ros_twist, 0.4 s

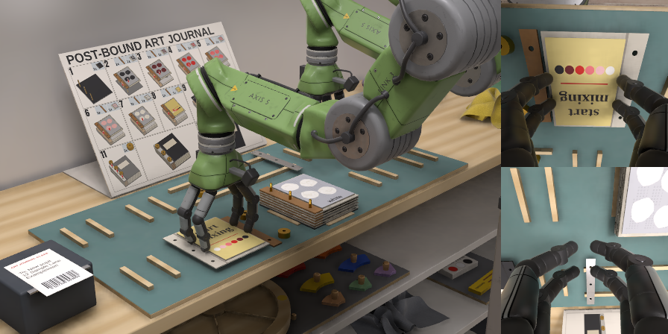R 475 -123 100, -1 1 -100, 0 100 1, 14, tips 18 -15 147, 18 15 147, -18 15 147, -18 -15 147. L 398 207 34, 0 0 -100, 1 100 0, 76, tips 18 46 147, 18 -46 147, -18 -46 147, -18 46 147. Base. Camera -495 939 626, 69 -62 -38, -67 -74 -2

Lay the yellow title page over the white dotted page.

right_twist: {linear: {x: 0.125, y: -0.248, z: -0.006}, angular: {x: 0.00, y: 0.00, z: 0.00}}
right_gripper: {position: 0.014}
right_thumb: {thumb_x: 0.000, thumb_y: 0.000, thumb_z: 0.000}
right_index: {index_x: 0.000, index_y: 0.000, index_z: 0.000}
right_middle: {middle_x: 0.000, middle_y: 0.000, middle_z: 0.000}
right_ring: {ring_x: 0.000, ring_y: 0.000, ring_z: 0.000}
left_twist: {linear: {x: 0.000, y: 0.000, z: 0.000}, angular: {x: 0.00, y: 0.00, z: 0.00}}
left_gripper: {position: 0.075}
left_thumb: {thumb_x: 0.000, thumb_y: 0.000, thumb_z: 0.000}
left_index: {index_x: 0.000, index_y: 0.000, index_z: 0.000}
left_middle: {middle_x: 0.000, middle_y: 0.000, middle_z: 0.000}
left_ring: {ring_x: 0.000, ring_y: 0.000, ring_z: 0.000}
cmd_vel: {linear: {x: 0.000, y: 0.000}, angular: {z: 0.000}}
